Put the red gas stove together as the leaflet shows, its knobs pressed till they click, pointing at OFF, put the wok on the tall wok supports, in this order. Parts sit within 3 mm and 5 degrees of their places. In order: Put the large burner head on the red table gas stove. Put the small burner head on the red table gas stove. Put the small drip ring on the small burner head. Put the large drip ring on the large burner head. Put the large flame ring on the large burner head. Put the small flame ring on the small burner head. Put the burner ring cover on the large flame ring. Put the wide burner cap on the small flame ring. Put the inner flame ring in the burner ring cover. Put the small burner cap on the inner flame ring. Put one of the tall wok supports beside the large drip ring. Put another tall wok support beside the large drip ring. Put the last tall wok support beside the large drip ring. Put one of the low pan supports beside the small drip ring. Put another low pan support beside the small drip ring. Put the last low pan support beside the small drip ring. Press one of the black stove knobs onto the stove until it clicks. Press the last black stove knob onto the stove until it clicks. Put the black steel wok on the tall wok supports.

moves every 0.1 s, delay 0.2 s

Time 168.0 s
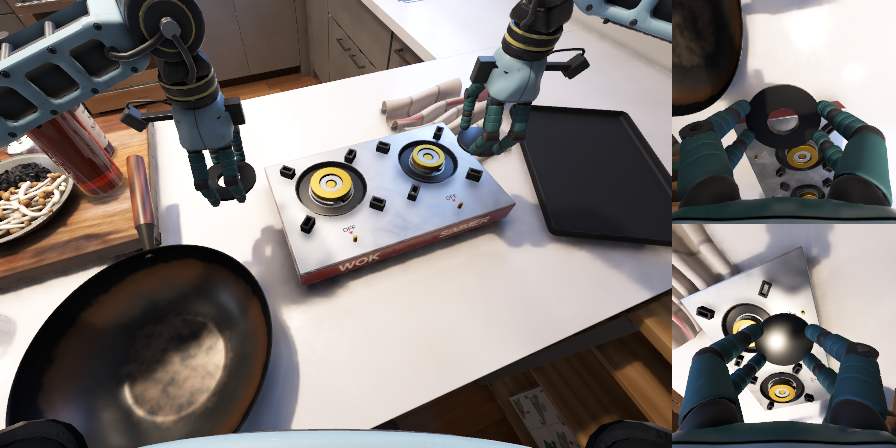C555 R560582352499600501502501400042t520472630i519530630m481530630r481471630e602529287 L462587335500600499483501599067t519540630i519458631m481458631r481541631e399549291 E500555

L558520527501503499500i506547485m505547484r506454485
L557521527501503499500i506547485m506547484r506454485
L555523525501504499500i506547485m506547484r506454485
L549524523501503499500i506547485m506547484r506454485
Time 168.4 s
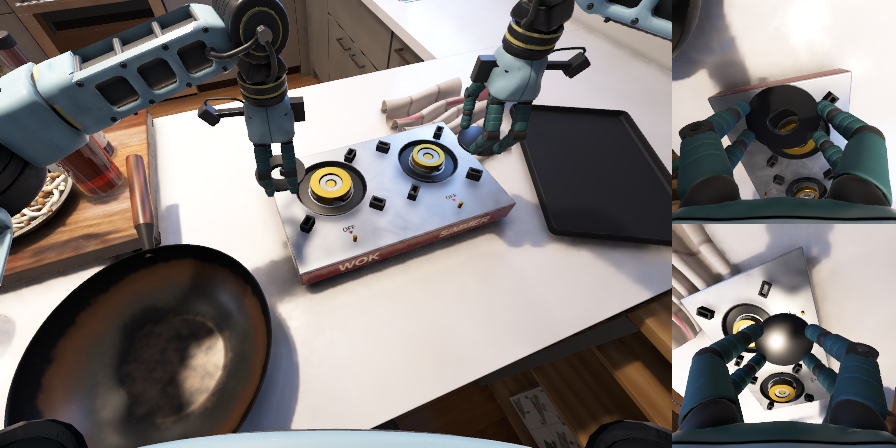C555 R560582352499600501502501400042t520472630i519530630m481530630r481471630e602529287 L480593344500600499485501599067t519540630i519458631m481458631r481541631e416550301 E500555

L540525518501503499500i506547485m506547484r506454485
L528523513i506547485m506547484r506454485
L516519507i506547485m506547484r506454485
L507511503i506547485m506547484r506454485
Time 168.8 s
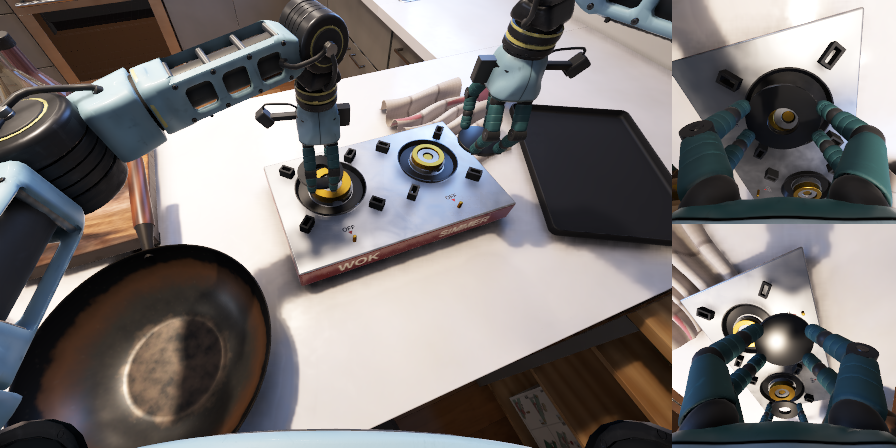C555 R560582352499600501502501400042t520472630i519530630m481530630r481471630e602529286 L495601352500600498489502599067t519540630i519458631m481458631r481541631e433552306 E500555

Li506547485m506547484r506454485
Li506547485m506547484r506454485
Li506547485m506547484r506454485
Li506547485m506547484r506454485
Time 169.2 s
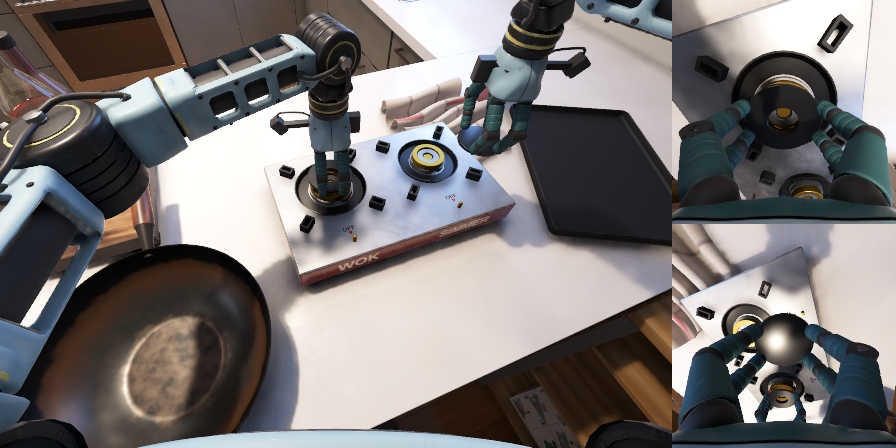C555 R560582352499600501502501400042t520472630i519530630m481530630r481471630e602529286 L499605353500600499489501599067t519540630i519458631m481458631r481541631e438554306 E500555

Li506547485m506547484r506454485
Li506547485m506547484r506454485
Li506547485m506547484r506454485
Li506547485m506547484r506454485
Li506547485m506547484r506454485
Li506547485m506547484r506454485
Li506547485m506547484r506454485
Li506547485m506547484r506454485
Li506547485m506547484r506454485
Li506547486m506547484r506454485
L498499498i506547486m506547484r506454485
L497500498i506547485m506547484r506454485
Li506547485m506547484r506454485
Li506547485m506547484r506454485
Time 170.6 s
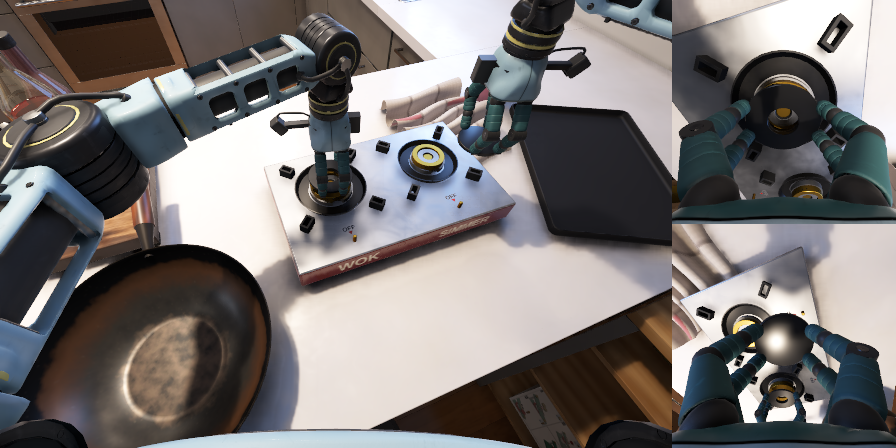C555 R560582352499600501502501400042t520472630i519530630m481530630r481471630e602529286 L499605353500600499489501599067t519540630i519458631m481458631r481540631e438554306 E500555

Li506547486m506547484r506454485
Li506547486m506547484r506454485
Li506547485m506547484r506454485
Li506547485m506547484r506454485
L499500499i506547485m506547484r506454485
L499501499i506547486m506547484r506454485
L499503499i506547486m506547484r506454485
L500503499500500501500i506547485m506547484r506454485
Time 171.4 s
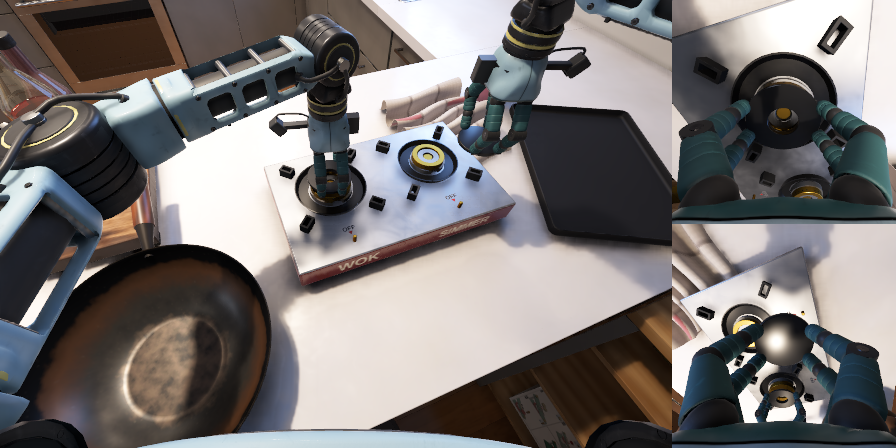C555 R560582352499600501502501400042t520472630i519530630m481530630r481471630e602529286 L498605353500600499489501599067t519540630i519458631m481458631r481541631e437554306 E500555

L500504498i506547485m506547484r506454485
L500505498i506547485m506547484r506454485
L499505498i506547486m506547484r506454485
L499504499i506547486m506547484r506454485
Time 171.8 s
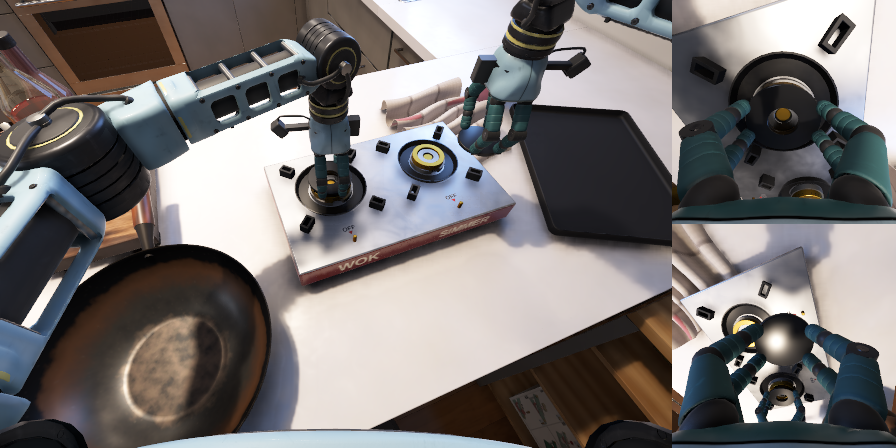C555 R560582352499600501502501400042t520472630i519530630m481530630r481471630e602529286 L499607353500600499489501599067t519540630i519458631m481458631r481541631e438554306 E500555

L498502499i506547486m506547484r506454485
Li506547485m506547484r506454485
Li506547485m506547484r506454485
Li506547486m506547484r506454485
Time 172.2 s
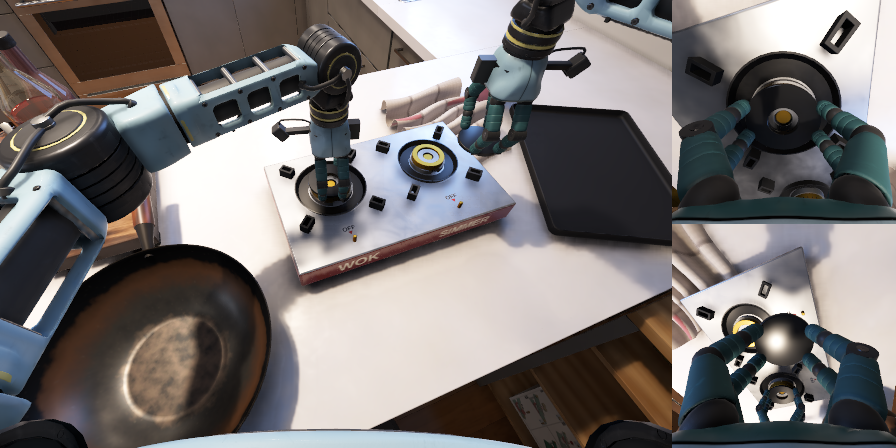C555 R560582352499600501502501400042t520472630i519530630m481530630r481471630e602529286 L498608353499600499489501599067t519540630i519458631m481458631r481540631e438555306 E500555

Li506547486m506547484r506454485
Li506547486m506547484r506454485
R498500501 L499500498t499481498i503530495m503530494r503471494
R494505507499500499500 Lt500497500i501505500m501505500r501495500
R490510515498501498500 Lt500502500i500498500m500498500r500502500
R484517523 Lt500504500i500496500m500496500r500504500
R481524530499502499500 L499499499t500508500i500493500m500493500r500507500
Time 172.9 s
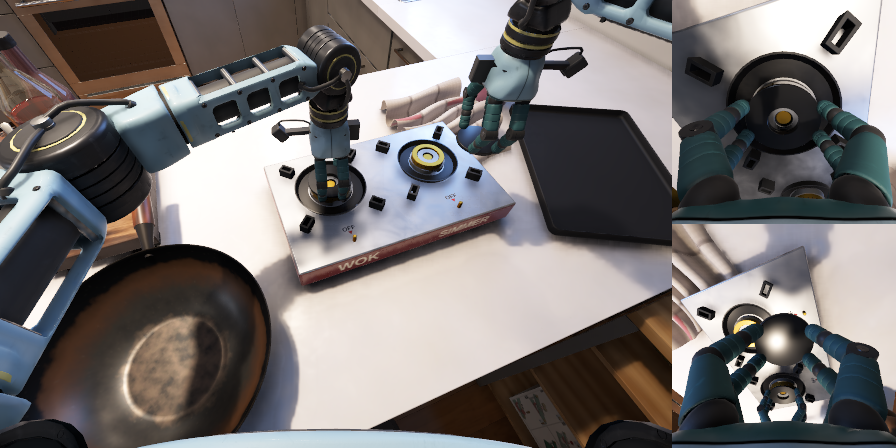C555 R559582353499600501502501400042t520472630i519530630m481530630r481471630e601529287 L498608353499600499489501599069t519542631i519456631m481457631r481542631e438555306 E500555

R478531535501506500500 L499498499t500510500i500491500m500491500r500509500
R478535535502509500500 L499494499t500506500i500494500m500494500r500507500
R481536531502511500500 L499485499500498500500i500499500m500498500r500503500
R485534524502510500500 L497472498500493500500t500499500
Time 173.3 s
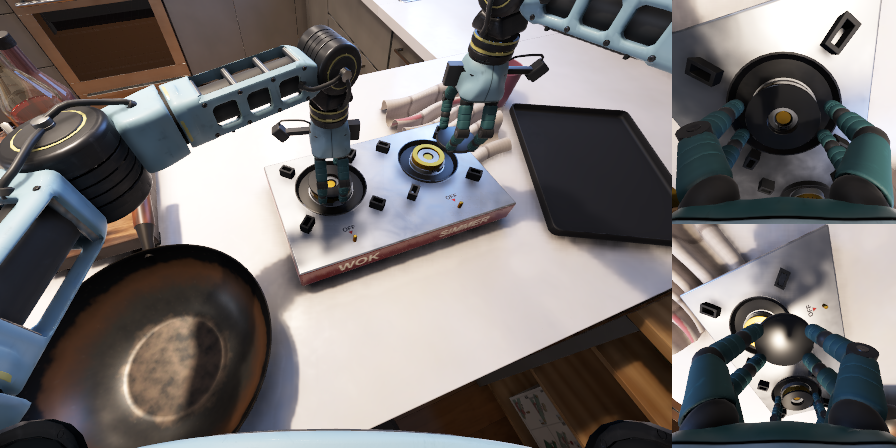C555 R554590363500600499498499400042t520472630i519530630m481530630r481471630e592532295 L499608353500600499489501599086t519551631i519449631m481449631r481549631e438555306 E500555

R490530515502508500500 L491458498500483500500m500501500
R494523508502505500500 L482450497501473500500
R497514503 L468448497501466500500
L455453496500463499500
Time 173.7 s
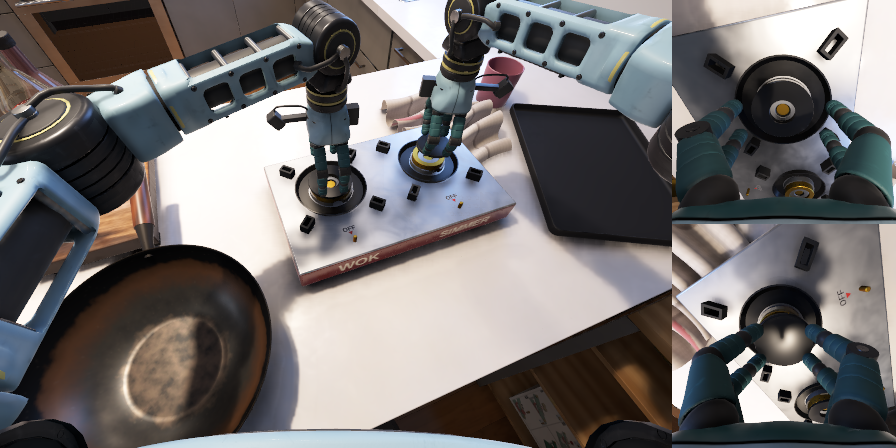C555 R550601371500600499488499401042t520472630i519530630m481530630r481471630e582539301 L497599353500600499479500598086t519551631i519449631m481449631r481551631e438552306 E500555

L442462496500466499500
L436472495500472499500
L435482495501481499500
L441489495501489499500
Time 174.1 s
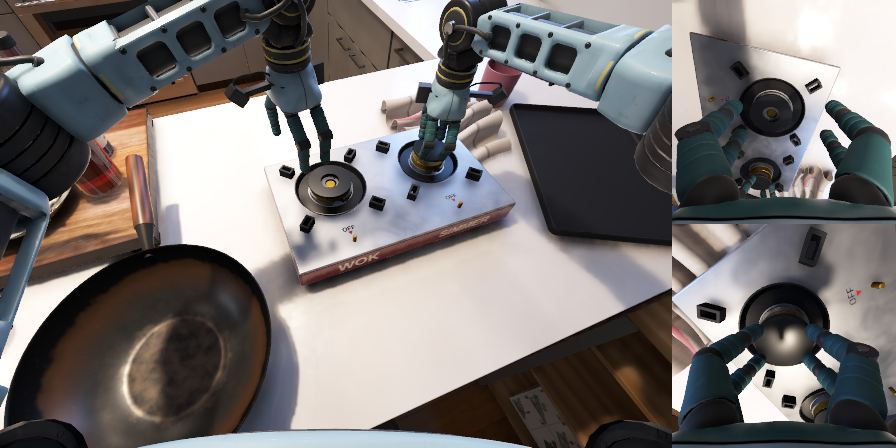C555 R549604372500600500486500401042t520472630i519530630m481530630r481471630e581540302 L484585353501600501445500583086t519551631i519449631m481449631r481551631e427546305 E500555

L451494496500494499500
L464497497
L479499498
hold
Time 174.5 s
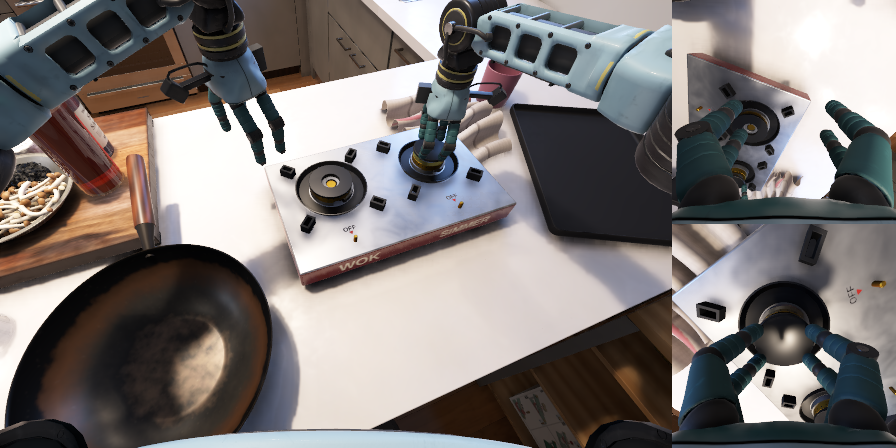C555 R549604372500600500486500401042t520472630i519530630m481530630r481471630e581540302 L466581352502600502434500575086t519551631i519449631m481449631r481551631e412546299 E500555

hold
hold
hold
hold
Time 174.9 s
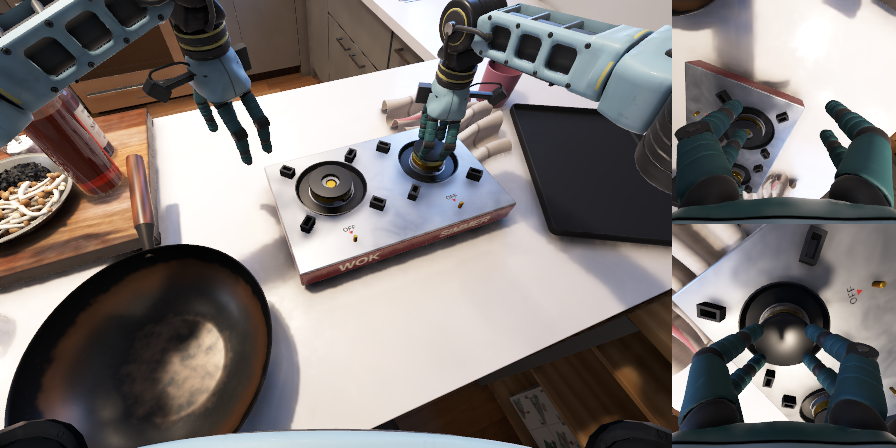C555 R549604372500600500486500401042t520472630i519530630m481530630r481471630e581540302 L462581352502600501433500575086t519551631i519449631m481449631r481551631e409546298 E500555

hold
hold
R500499498
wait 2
R500500498
R500502498
R500504498
R500506498
R500506499
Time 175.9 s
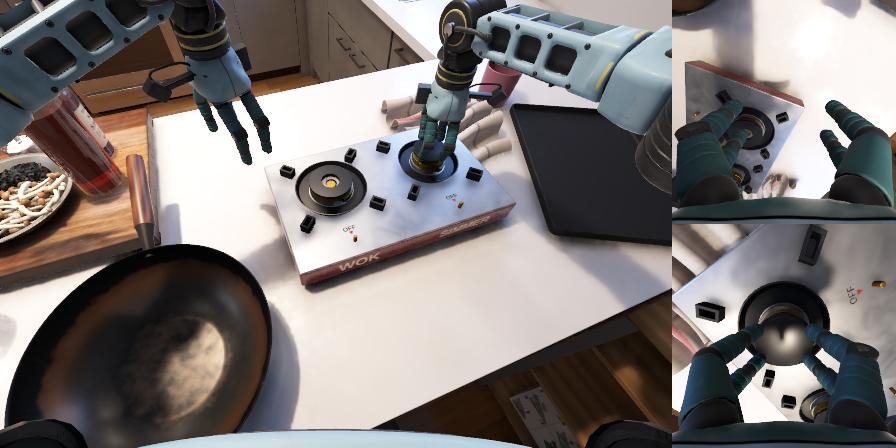C555 R549604372500600500486501401042t520472630i519530630m481530630r481471630e581541302 L462581352502600501433500575086t519551631i519449631m481449631r481551631e409546298 E500555

R500505499
R500504499
R500502498
hold
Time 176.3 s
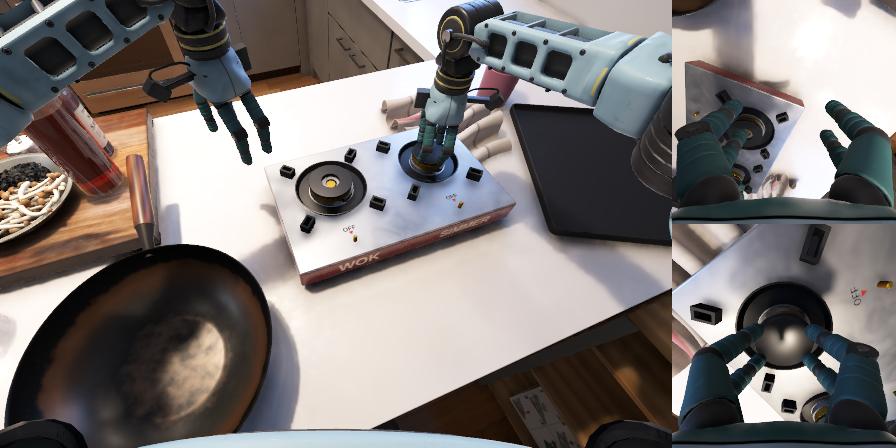C555 R549606372500600500486500401042t520472630i519530630m481530630r481471630e581542302 L462581352502600501433500575086t519551631i519449631m481449631r481551631e409546298 E500555

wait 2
R500500498t499522493i500464485m500464485r500535485
Rt499509498i500480495m500480495r500519495
Rt499493501i500503500m500503500r500496500
Rt499486501i500513501m500513501r500486501
R501499499t499484501i500516501m500516501r500484501
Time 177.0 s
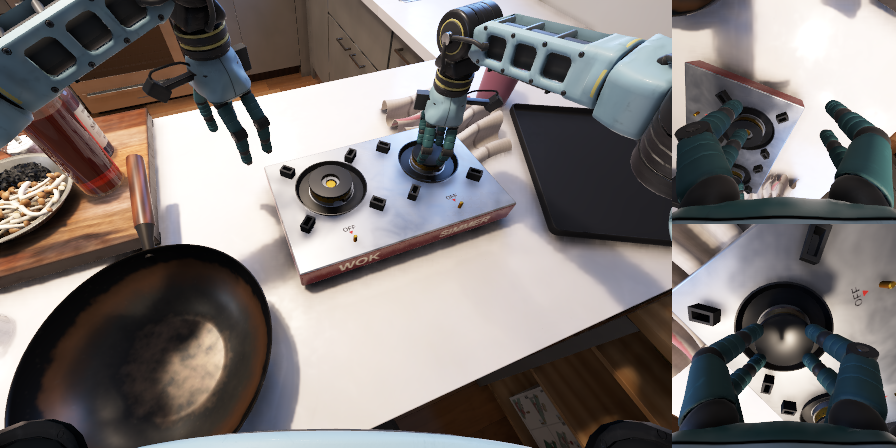C555 R549607372500600500486500401042t520471630i519530630m481530630r481471630e581542302 L462581352502600501433500575086t519551631i519449631m481449631r481551631e409546298 E500555

R501497499i500516500m500515500r500485500
R500488499500501499500t500497500i500506500m500506500r500494500 L501499499
R499476498500503500500i500501500m500501500r500499500
R496461495500509500500t500501500
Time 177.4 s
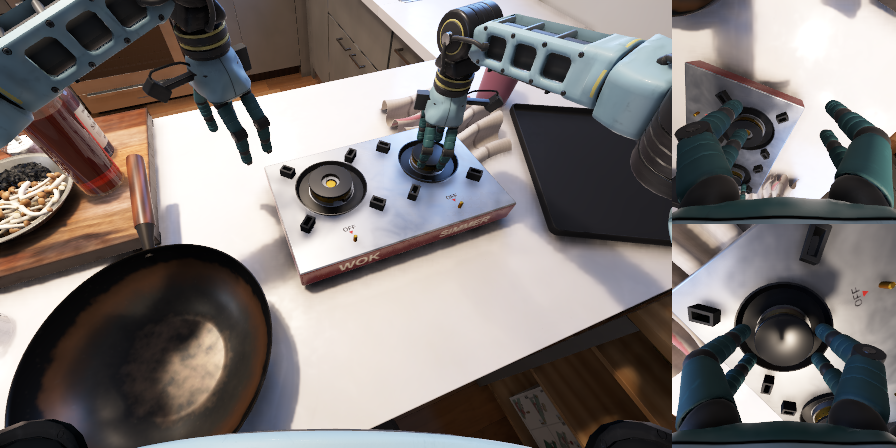C555 R549607372500600500486500401072t519456631i519544631m481544631r481456631e581542302 L462582352502600501433500575086t519551631i519449631m481449631r481551631e409546298 E500555

R493451491500515500500m500499500r500501500
R486447483500519500500i500499500r500501500e499471494
R478450475500521501500
R470460468500517501500
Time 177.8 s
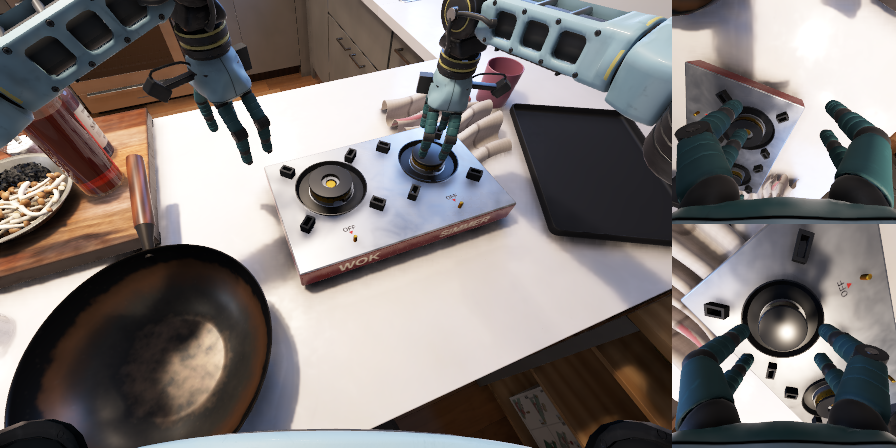C555 R548597371500600501479501402071t519457631i519544631m481544631r481456631e581537301 L462581352502600501433500575086t519551631i519449631m481449631r481551631e409546298 E500555

R466472464501513502500
R469484466
R474492472500504502500
R484497482
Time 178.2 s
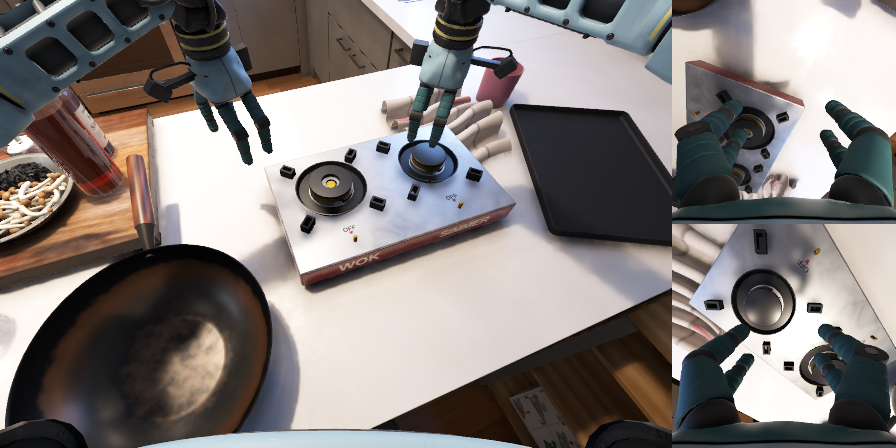C555 R540584363500600502460502408071t519457631i519543631m481543631r481457631e583528298 L462582352502600501433500575086t519551631i519449631m481449631r481551631e409546298 E500555

R492499490
hold
hold
hold
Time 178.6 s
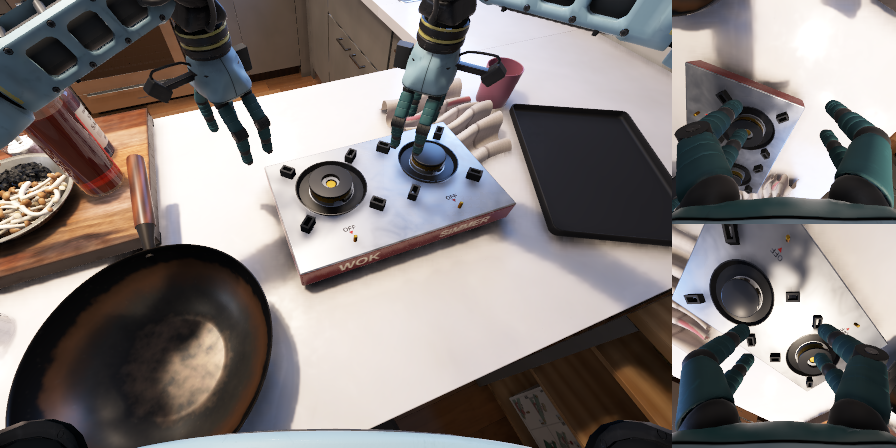C555 R534582356499600502457501410071t519457631i519543631m481543631r481457631e585526297 L462582352502600501433500575086t519551631i519449631m481449631r481551631e409546298 E500555

B500501501
B498507509
B495518524
B492531540
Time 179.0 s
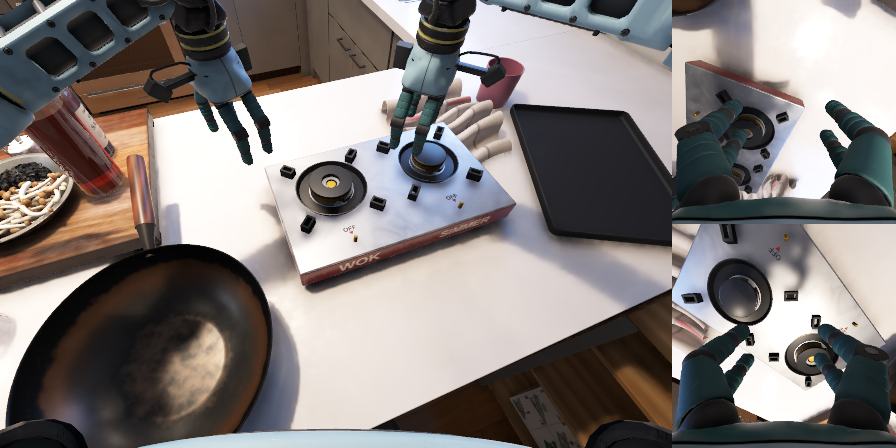C555 R533582356498600502457501410071t519457631i519543631m481543631r481457631e585526296 L462581352502600501433500575086t519551631i519449631m481449631r481551631e409546298 E500555

B488542555
B485550565
B484553571
B484553570
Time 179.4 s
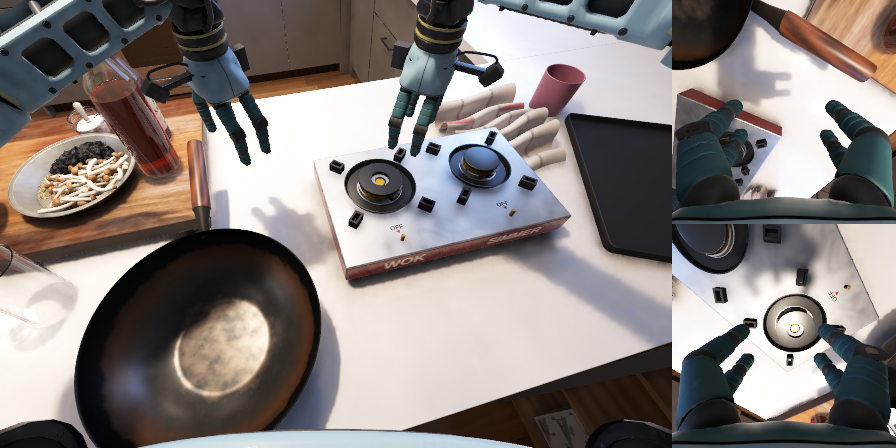C555 R532582356498600501457500410071t519457631i519543631m481543631r481457631e587526294 L461582351502600501433500575086t519551631i519449631m481449631r481551631e412546300 E500555

B485550566
B487543557
B491533544
B495520527
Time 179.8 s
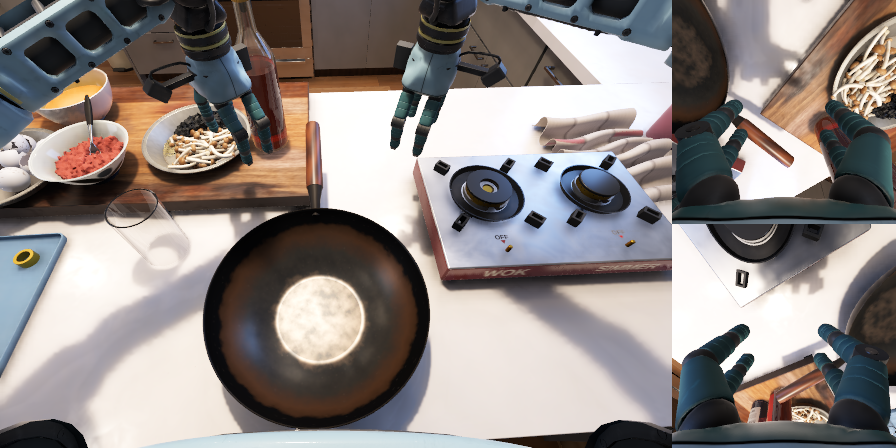C555 R534582356499600502457501410071t519457631i519543631m481543631r481457631e590526295 L463582352502600502433500575086t519551631i519449631m481449631r481551631e414546300 E500555

B498509511
B500505502
B500510500
B501519502
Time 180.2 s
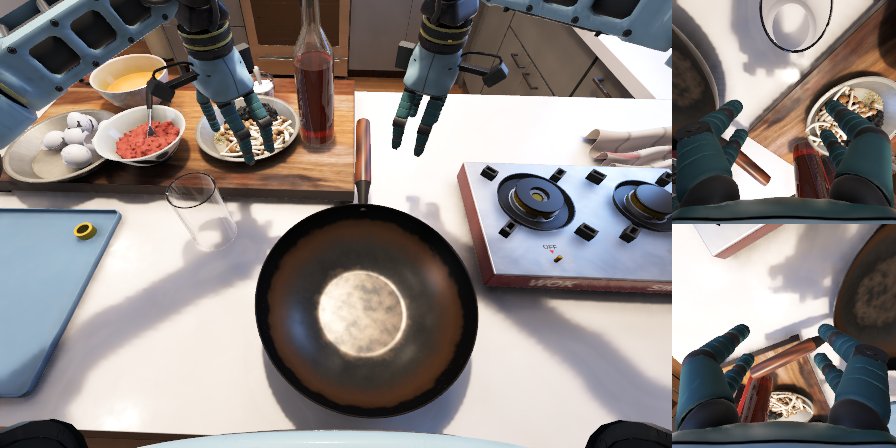C555 R535582356499600502457501410071t519457631i519543631m481543631r481457631e587526297 L464582352503600501433501575086t519551631i519449631m481449631r481551631e412546298 E500555

B501527503
B501534504
B501540506
B501546507
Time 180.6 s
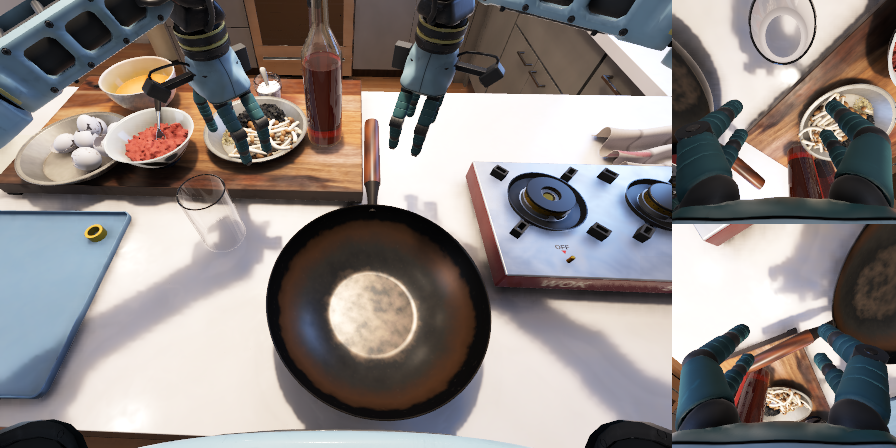C555 R533582356498600502457501410071t519457631i519543631m481543631r481457631e585526297 L462581352502600502433500575086t519551631i519449631m481449631r481551631e410546298 E500555

B501551507
B501556507
B502561508
B502564509
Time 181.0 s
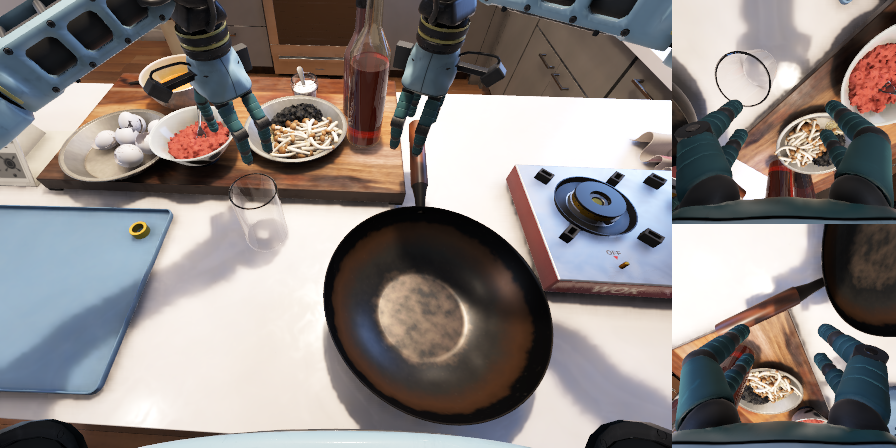C555 R533582356498600502457501410071t519457631i519543631m481543631r481457631e584526296 L462581352502600501433500575086t519551631i519449631m481449631r481551631e408546298 E500555

R497499499 B502567509
B501568509
B501569509
B501569509
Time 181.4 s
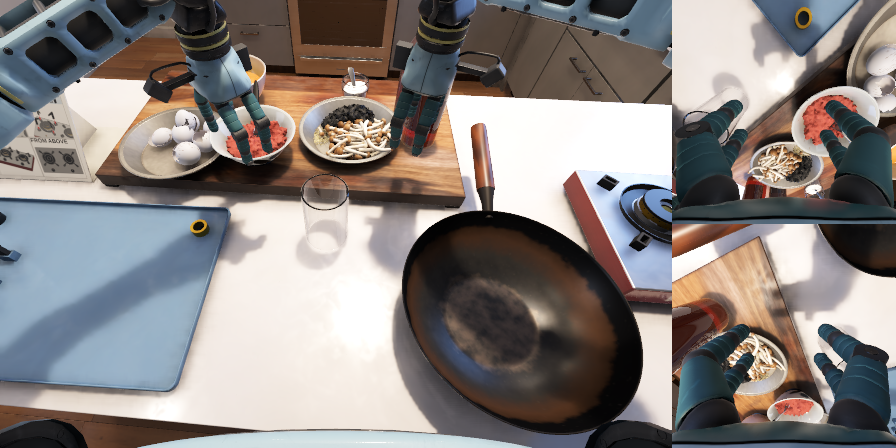C555 R534582356498600502457501410071t519457631i519543631m481543631r481457631e588526296 L462582352502600501433500575086t519551631i519449631m481449631r481551631e413546298 E500555

B502569509
B502567509
B502564509
B501561509
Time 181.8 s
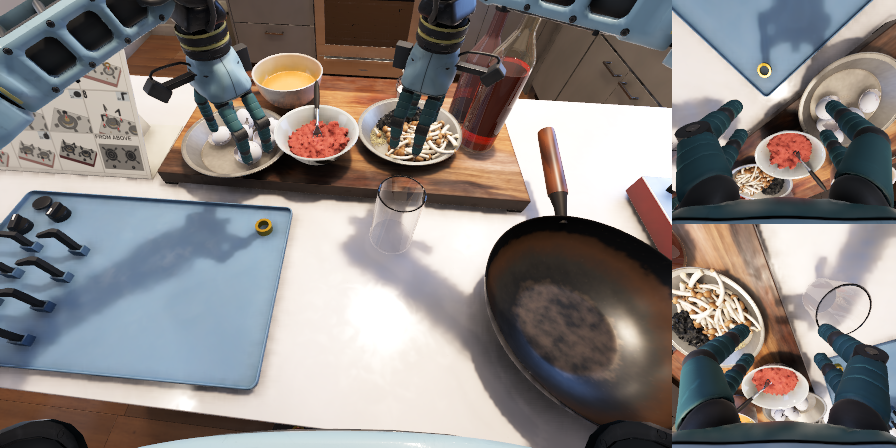C555 R533582356498600502457501410071t519457631i519543631m481543631r481457631e588526296 L462581352502600502433500575086t519551631i519449631m481449631r481551631e413546298 E500555

B501557508
B501553507
B501547506
B501541506
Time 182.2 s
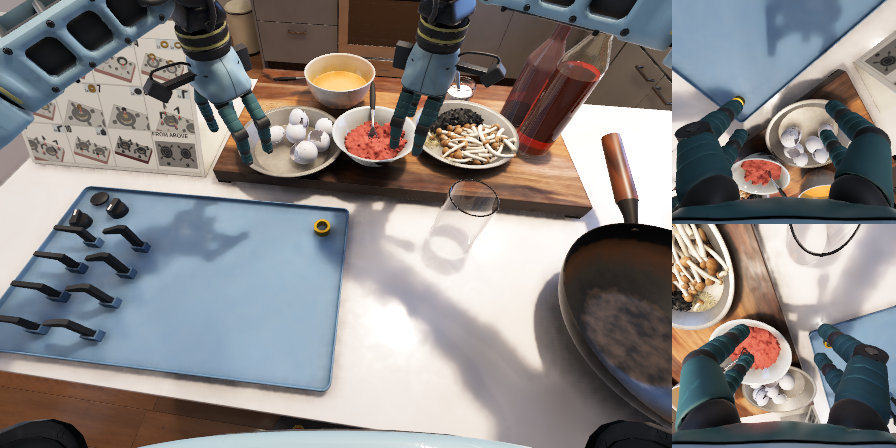C555 R534582356498600502457501410071t519457631i519543631m481543631r481457631e585526297 L463582352502600501433500575086t519551631i519449631m481449631r481551631e410546298 E500555

B501535505
B501528504
B501521503
B501513502
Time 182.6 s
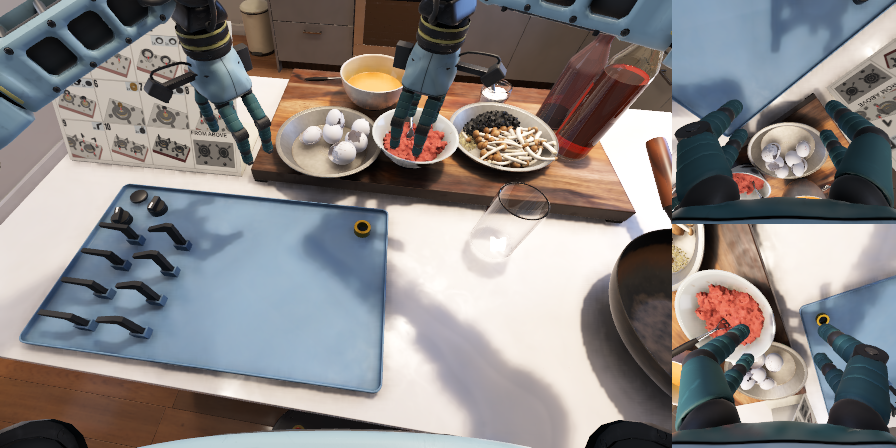C555 R534582356498600502457501410071t519457631i519543631m481543631r481457631e587526296 L463582352502600501433500575086t519551631i519449631m481449631r481551631e412546298 E500555

B500506500
hold
hold
hold
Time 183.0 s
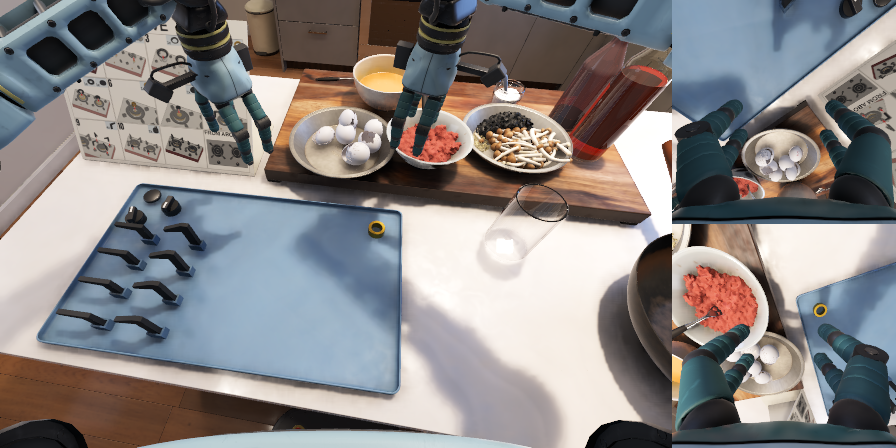C555 R534582356498600502457501410071t519457631i519543631m481543631r481457631e586526296 L463582352502600501433500575086t519551631i519449631m481449631r481551631e410546298 E500555

hold
hold
R495505494499500499500t500511500i500489500m500489500r500511500
R490511489t500512500i500488500m500488500r500512500
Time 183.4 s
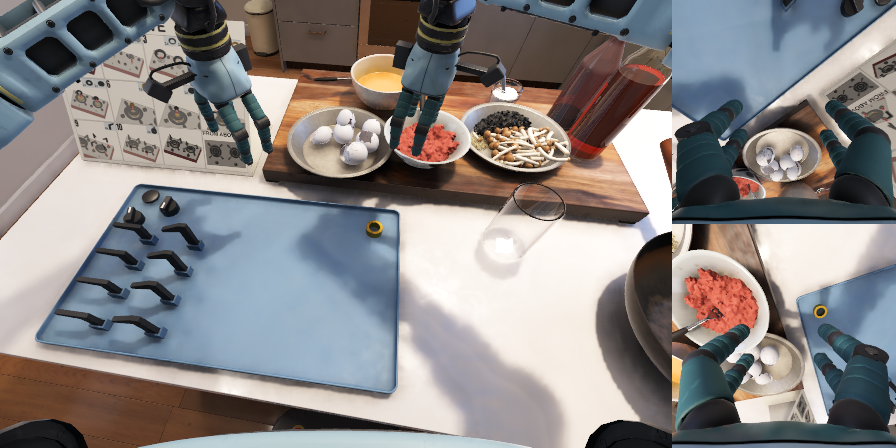C555 R533582356498600502457501410071t519457631i519543631m481543631r481457631e584526297 L462582352502600501433500575086t519551631i519449631m481449631r481551631e409546298 E500555

R484520482499499499500t500511500i500488500m500488500r500512500
R478527478499498499500t500507499i500488498m500489498r500512498
R473534474499494499500t500502500i500497500m500497500r500503500
R471540471499491500500t500510498i500486497m500486497r500514497
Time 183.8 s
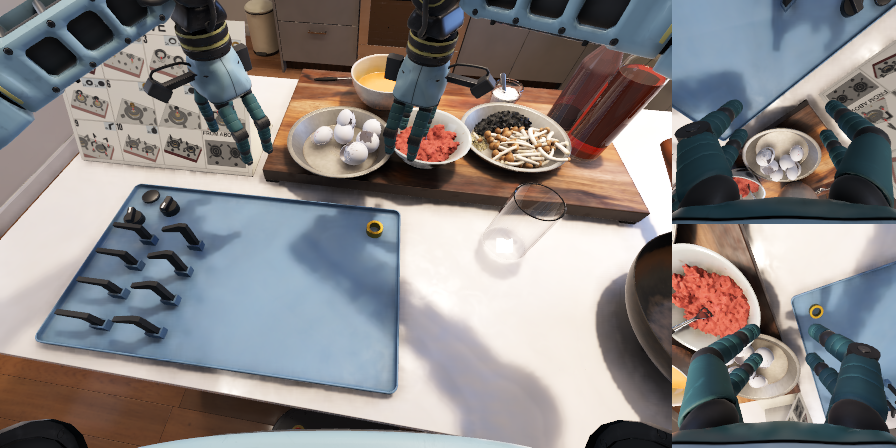C555 R530586353499600501457500410048t519468631i519532631m481532631r481468631e584527297 L462582352502600501433500575086t519551631i519449631m481449631r481551631e409546298 E500555

R471544471500486500500t500500501i500502501m500501501r500498501
R473547473500483500500
R478546478500482500500t500495501
R483543482500483500500
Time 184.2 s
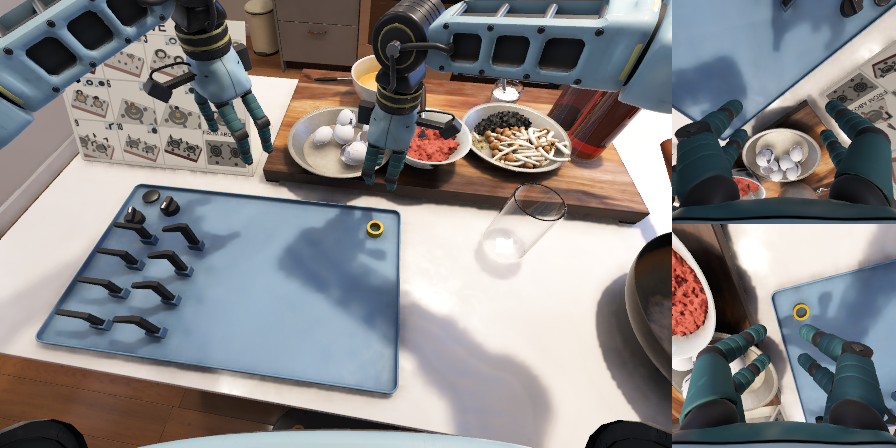C555 R521598345500600500467500406035t519474631i519525630m481525630r481475630e582530299 L462582352502600501433500575086t519551631i519449631m481449631r481551631e409546298 E500555

R489536488500487501500m500502500
R494528492500491501500
R498518496
hold
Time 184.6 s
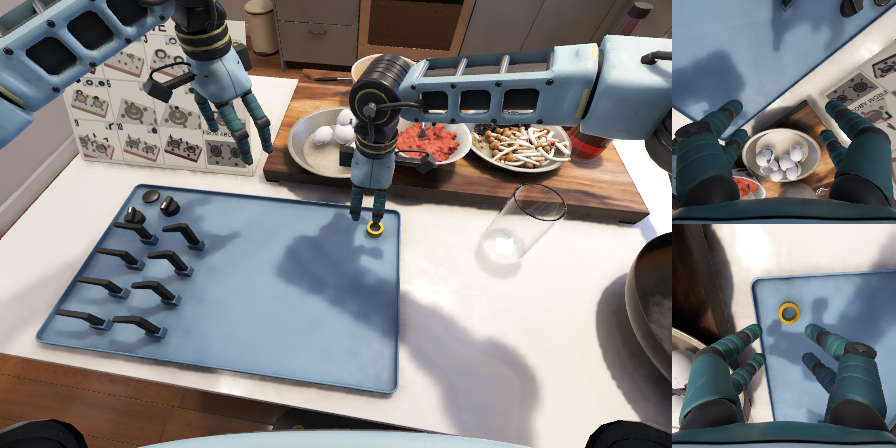C555 R516612340501600500484500401044t519470631i519530631m481529631r481470631e579536301 L462582352502600501433500575086t519551631i519449631m481449631r481551631e409546298 E500555

hold
hold
hold
hold
hold
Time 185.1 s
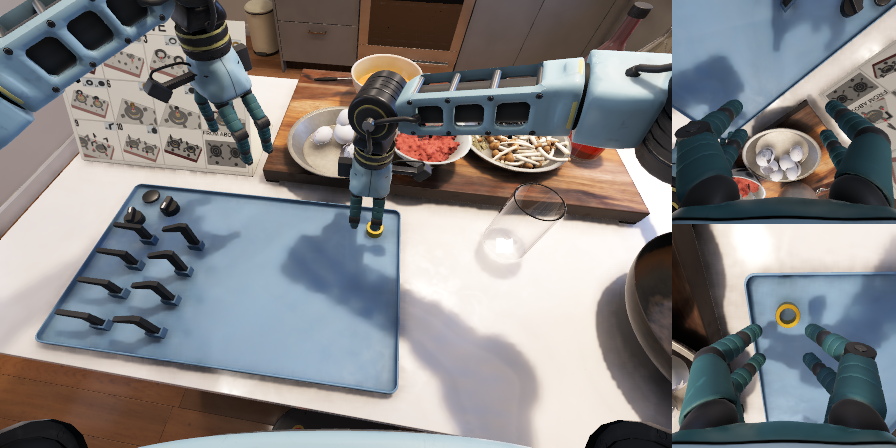C555 R515615339500600500487500401044t519470631i519530631m481530631r481470631e579538302 L462582352502600501433500575086t519551631i519449631m481449631r481551631e409546298 E500555

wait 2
R501504497
R501508496
R502515495
R502519494
R502521495
R502519496
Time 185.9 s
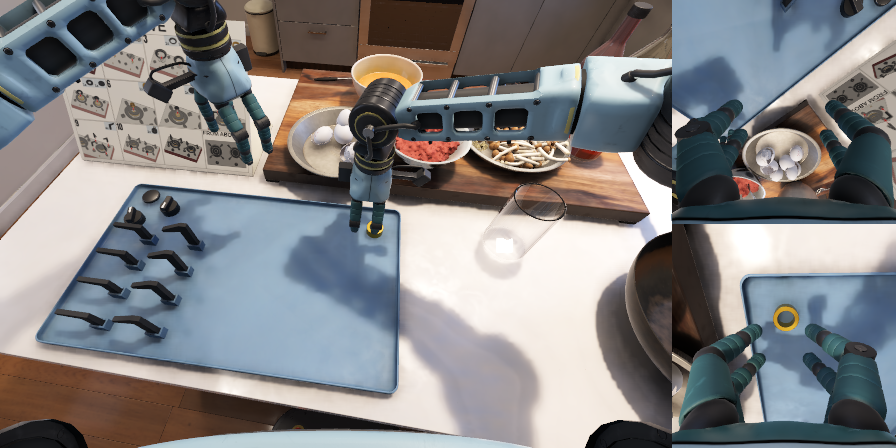C555 R516619338500600500487500401044t519470631i519530631m481530631r481470631e579539302 L462582352502600501433500575086t519551631i519449631m481449631r481551631e409546298 E500555

R501515498
R501511499
R500507499
hold
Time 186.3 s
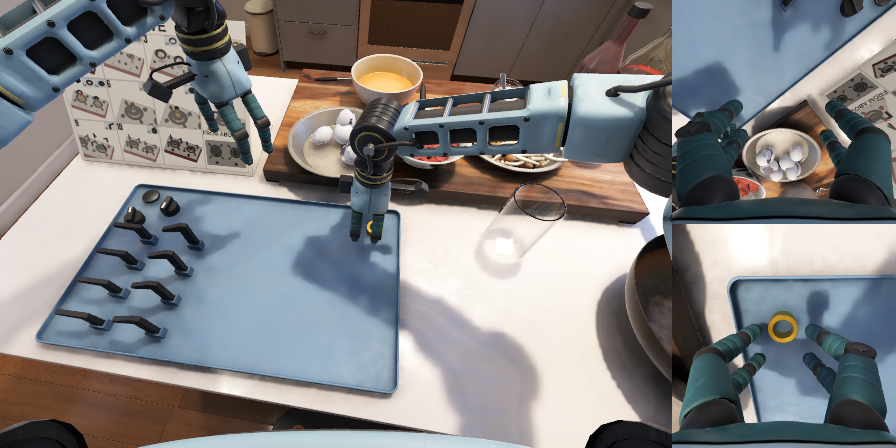C555 R516624338500600500487500401044t519470631i519530631m481530631r481470631e579542303 L462582352502600501433500575086t519551631i519449631m481449631r481551631e409546298 E500555

hold
hold
hold
Rt500512500i500488500m500488500r500512500
R501499499
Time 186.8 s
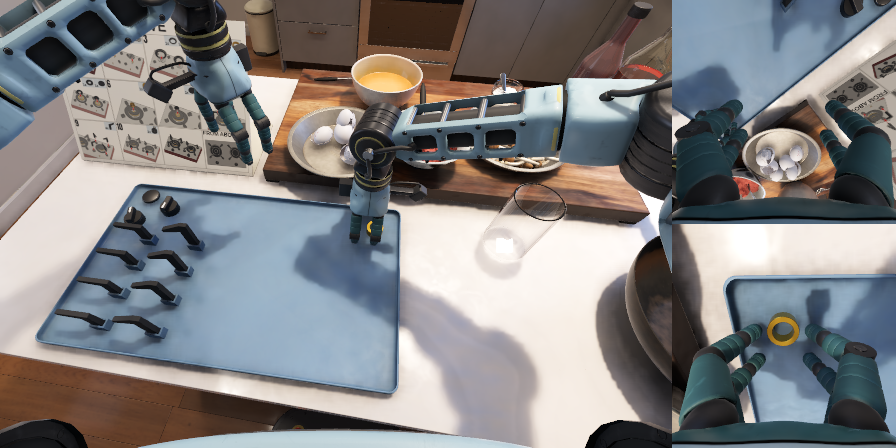C555 R516626338500600500487500401044t519470631i519530631m481530631r481470631e578543303 L462582352502600501433500575086t519551631i519449631m481449631r481551631e409546298 E500555

Rt500506500i500494500m500494500r500506500
Rt500503499i500494498m500495498r500506498
Rt500507497i500486495m500490496r500511496
Rt500512495i500479492m500483493r500517493
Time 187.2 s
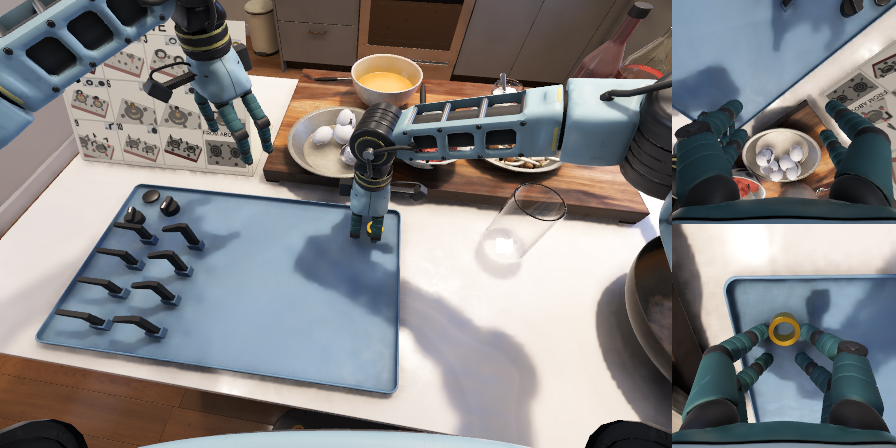C555 R516626338500600500487500401030t519478632i519523632m481521631r481479631e579543303 L462582352502600501433500575086t519551631i519449631m481449631r481551631e409546298 E500555

Ri500481492
Rt500514496i500479493m500489496r500511496
Ri500479492r500505498
hold
